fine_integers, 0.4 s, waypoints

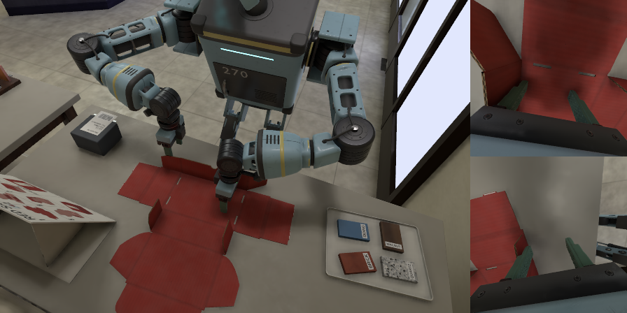R 375 -179 55, -3 -1 -100, -100 -4 3, 65. L 476 60 15, 0 0 -100, 100 0 0, 80. Base. Camera 937 205 778, -63 -18 -76, -32 95 4
37546,-17859,5524,22428,-21576,-311,6547,47564,6018,1485,22250,22163,-9,8000,0,0,0

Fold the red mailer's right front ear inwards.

42585,-16043,5523,22619,-21783,94,6564,47496,6093,596,22265,22185,-44,8030,2,2,1
